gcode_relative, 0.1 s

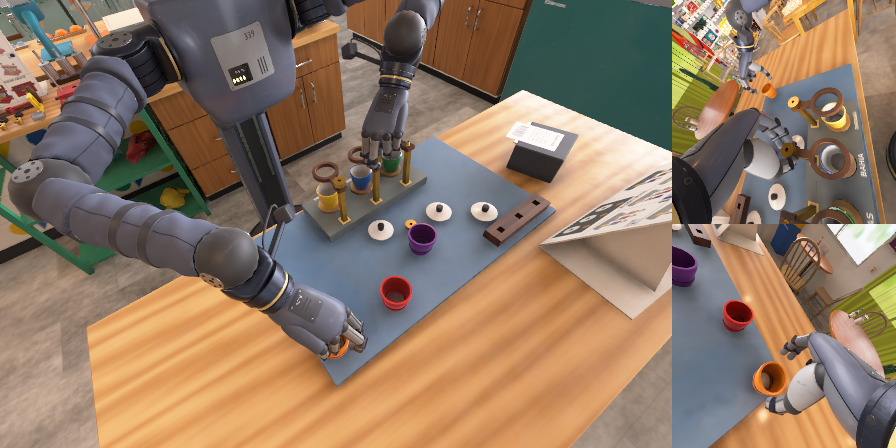R 685 -209 93, 0 0 -100, 86 50 0, 71, tips 15 4 124, 24 90 126, 6 90 125, -10 41 66, -21 39 60. L 484 77 167, 0 0 -100, -46 89 0, 18, tips 16 -30 124, 24 -63 125, 6 -62 125, -10 -42 56, -22 -42 51. Base. Camera 860 -269 589, -54 32 -78, 61 78 -10

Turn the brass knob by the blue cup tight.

T1 G91 G1 X0.0 Y0.0 Z0.0 A0.0 B0.0 C0.0 S70.7
T2 G91 G1 X0.2 Y0.7 Z0.0 A0.1 B0.1 C-4.1 S3.0
T2 M100 (thumb) 0.3 4.4 1.2
T2 M100 (index) 0.5 -2.6 0.6
T2 M100 (middle) 0.6 -2.4 1.4
